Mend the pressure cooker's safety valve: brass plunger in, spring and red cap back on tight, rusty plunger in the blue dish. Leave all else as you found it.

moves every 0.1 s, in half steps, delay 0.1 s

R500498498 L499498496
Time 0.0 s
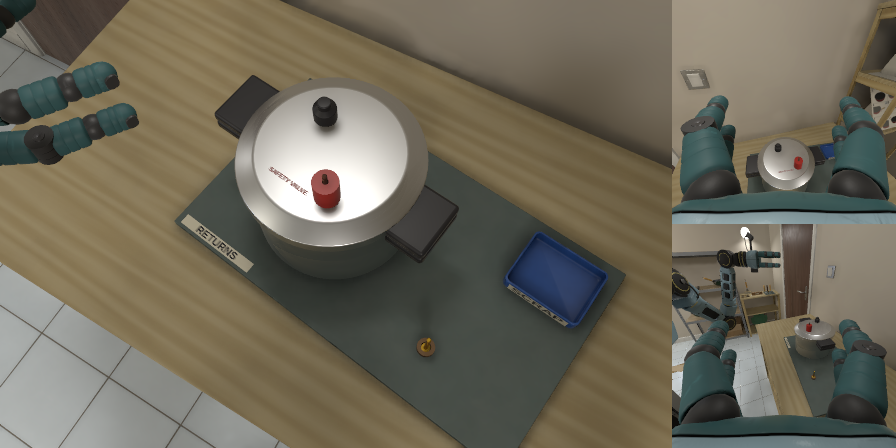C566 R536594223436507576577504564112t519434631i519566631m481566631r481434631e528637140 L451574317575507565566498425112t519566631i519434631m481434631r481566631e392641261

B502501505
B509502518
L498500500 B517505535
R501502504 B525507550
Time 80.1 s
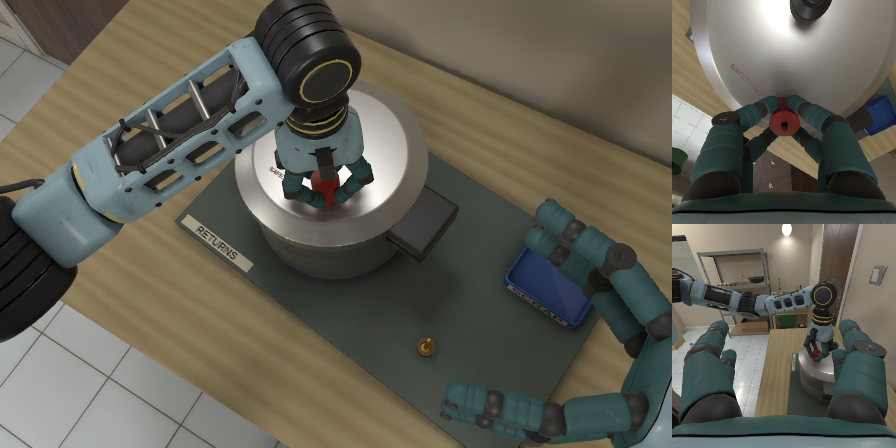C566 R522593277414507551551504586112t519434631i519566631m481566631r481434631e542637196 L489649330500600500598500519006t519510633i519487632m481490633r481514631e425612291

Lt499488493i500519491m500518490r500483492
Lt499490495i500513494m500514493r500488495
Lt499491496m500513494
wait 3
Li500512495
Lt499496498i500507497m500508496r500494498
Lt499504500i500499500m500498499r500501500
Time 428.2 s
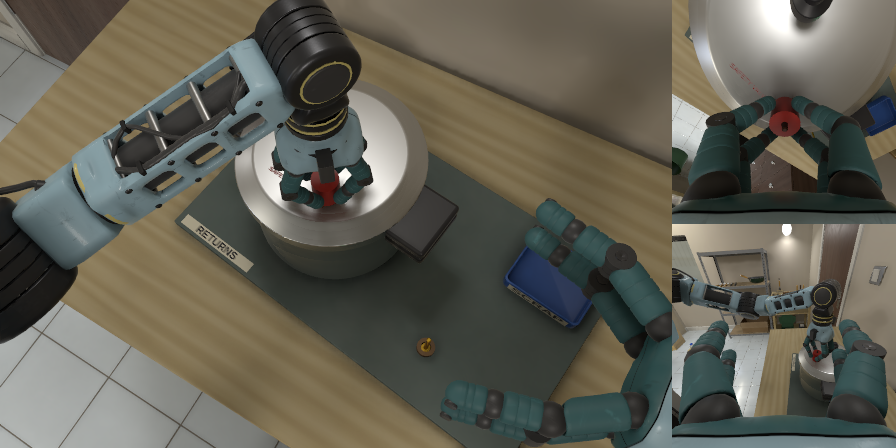C566 R522593277414507551551504586112t519434631i519566631m481566631r481434631e542637196 L489650329500600500598500519015t519515630i519484631m481488631r481514631e425612291

Lt499497501m500505500
Lt500502500i500499500m500499500r500495500
Lt500502500r500494500
Lr500493499
Lt500496499i500506499m500507498r500495498
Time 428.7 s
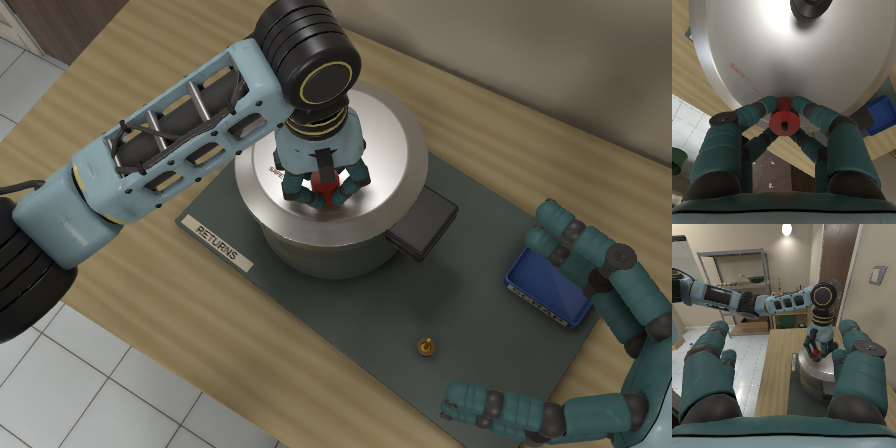C566 R522593277414507551551504586112t519434631i519566631m481566631r481434631e542637196 L489650329500600500598500519015t519516631i519485631m481489632r481510632e425612291

Lt500491497i500513496m500514495r500488494
Lt500487495i500519492m500519491r500483490
Lt500492497i500513494m500513494r500486493
Li500511495
Lm500511495
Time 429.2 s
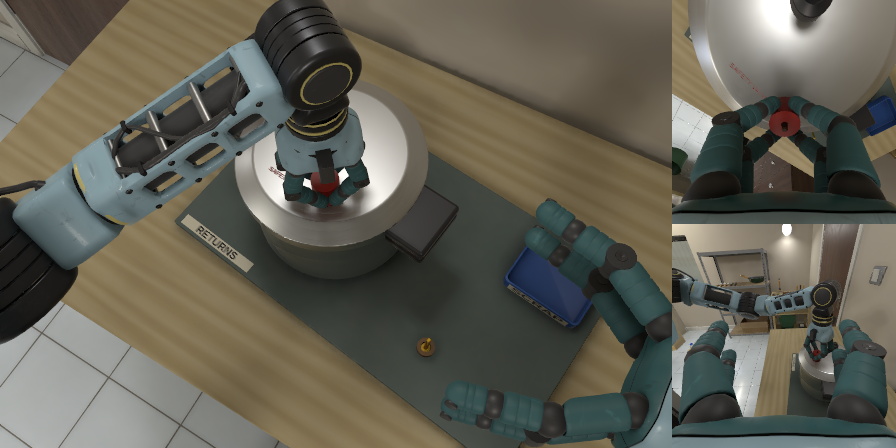C566 R522593277414507551551504586112t519434631i519566631m481566631r481434631e542637196 L489650329500600500598500519010t519513631i519487631m481491631r481510632e425612291

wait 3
Lt499495498i500508496m500509496r500490495
Lt500498500i500503499m500503499r500497499
Lt500501500i500499500m500499500r500501500
Lt500503500i500497500m500497500r500503500
Lt500505500i500495500m500495500r500504500
Lt500506500i500495500m500490500r500509499
Lt499506500i500495500m500490499r500509499
Lt499501500i500498500m500494500
Lm500499500r500502500
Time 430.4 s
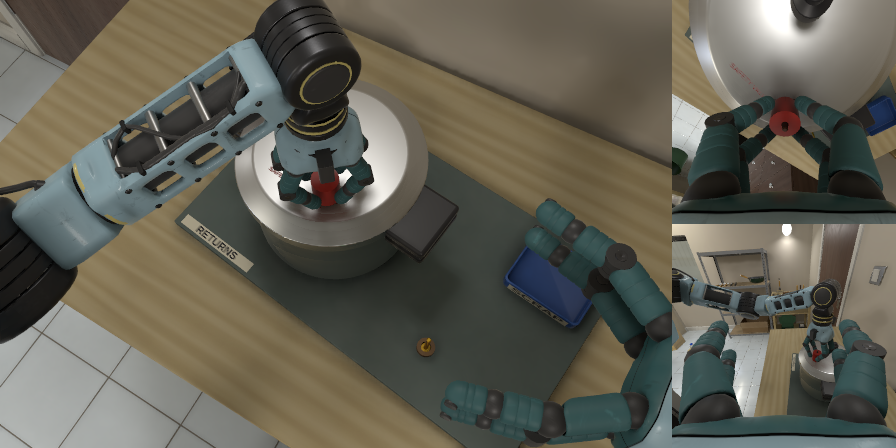C566 R522593277414507551551504586112t519434631i519566631m481566631r481434631e542637196 L489650329500600500598500519022t519520631i519482631m481482631r481518631e425612291

Lt500498500i500501500r500499500
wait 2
Lt500496500i500505500m500505500r500496500
hold
Lt500496500i500505500m500505500r500496500
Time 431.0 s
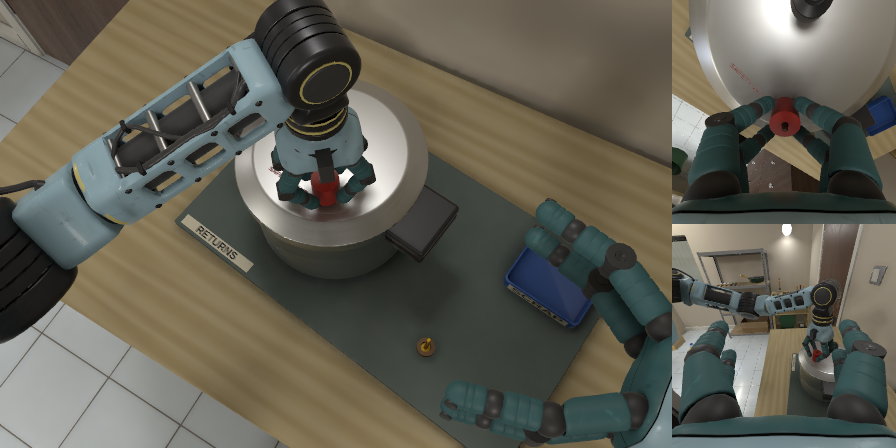C566 R522593277414507551551504586112t519434631i519566631m481566631r481434631e542637196 L489650329500600500598500519014t518516631i519485631m481485631r481516631e425612291

Lt500498500i500505500m500505500r500496500
Lt500501500i500505500m500505500r500496500
Li500499500m500505500r500496500
Lm500500499r500495500
Lm500499499r500495500
Lm500499500r500494500
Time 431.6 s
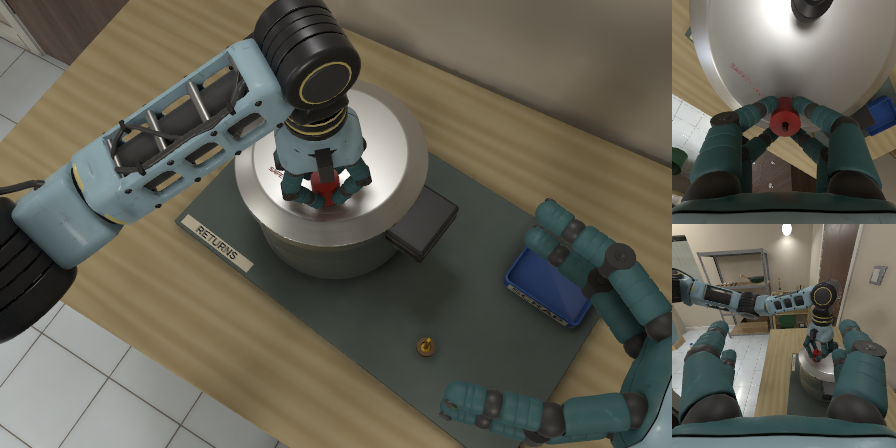C566 R522593277414507551551504586112t519434631i519566631m481566631r481434631e542637196 L489650329500600500598500519014t518516631i519486631m481489631r481511632e425612291

Lr500494499
Li500501500r500495499
Lt500496499i500508497m500507497r500492496
Lt500492497i500515494m500514494r500485493
Lt500489496i500519492m500517492r500481490
Lt500493497i500514494m500512494r500484492
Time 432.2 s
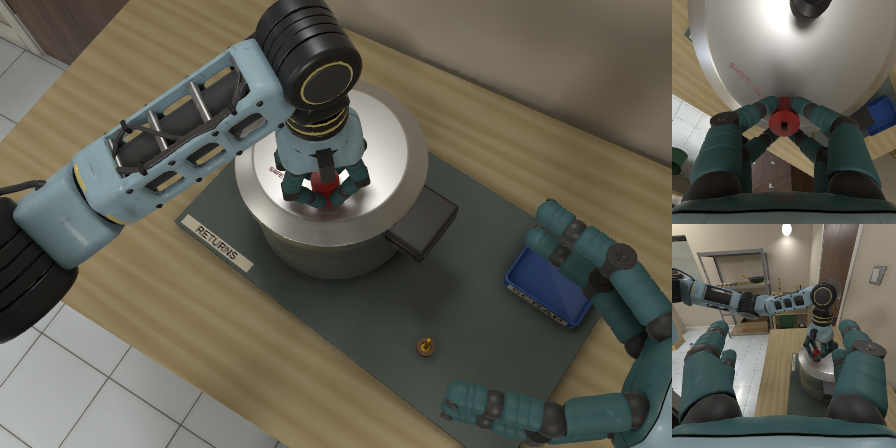C566 R522593277414507551551504586112t519434631i519566631m481566631r481434631e542637195 L489650329500600500598500519008t519513630i519489630m481492630r481508631e425612291

Lt500495498i500511495m500509496r500486493
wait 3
Lt500496499i500509497m500507497r500489495
Lt500499500i500503499m500502499r500496499
Lt500501500i500499500m500499500r500501500
Lt500503500i500497500m500497500r500503500
Lt500504500i500497500m500497500r500503500
hold
Li500498500m500498500r500502500
Lt500499500
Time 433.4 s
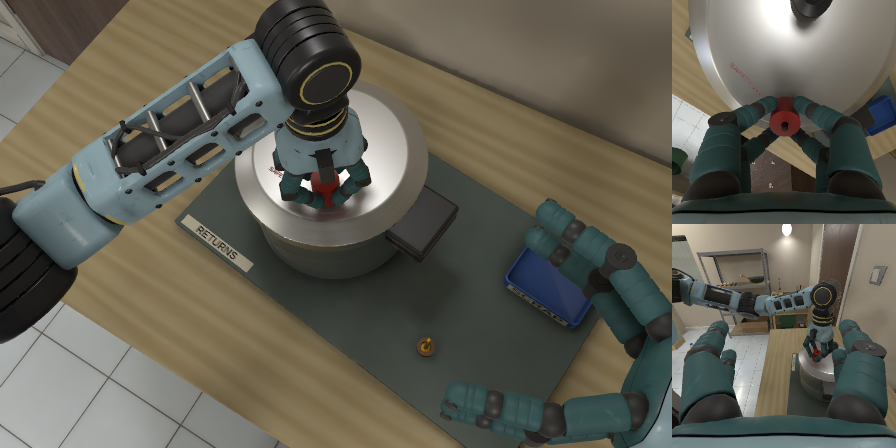C566 R522593277414507551551504586112t519434631i519566631m481566631r481434631e542637196 L489650329500600500598500519016t519516630i519484631m481487630r481513631e425612291

Lt500497499r500501499
Lr500501499
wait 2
Lt499499502i500505500m500503501r500496500
hold
Lt500503501m500504500
Li500499500m500499500r500495500
Lm500499500r500494500
hold
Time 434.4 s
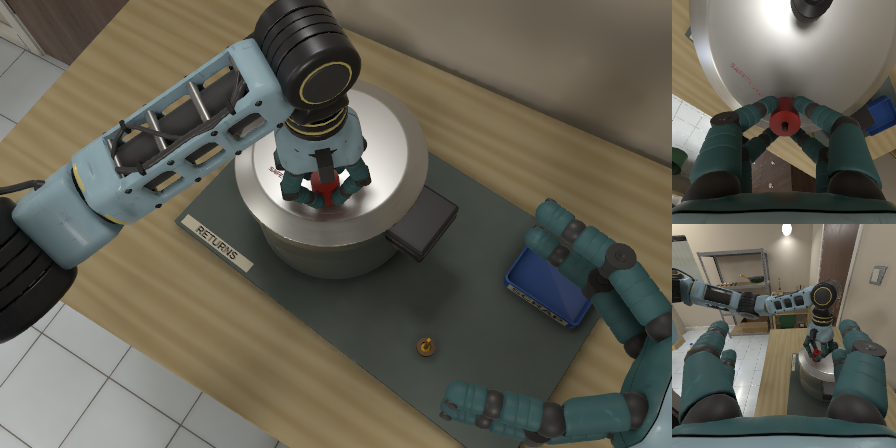C566 R522593277414507551551504586112t519434631i519566631m481566631r481434631e542637196 L489650329500600500598500519016t519517631i519485631m481488631r481510632e425612291

Lt500499500i500503499m500502499r500497498
Lt500495499i500510497m500509497r500491496
Lt500491497i500516494m500515494r500485492
Lt500489496i500519492m500517492r500481491
Lt500494497i500514493m500512494r500484492
